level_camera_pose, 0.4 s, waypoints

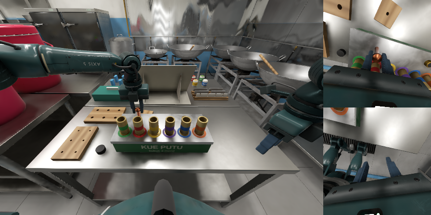R 304 273 176, 1 100 -1, 90 0 43, 50. L -108 313 381, 0 100 1, 100 0 6, 24. Base. Head 1 38. Camera 467, 0 62 79, 100 0 0
R576568294501600499590500543050 L473578345500600501600500506024 B500500500 E500500

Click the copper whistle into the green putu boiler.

R576568294500600500590500543050 L473577345499600500600501506000 B501500500
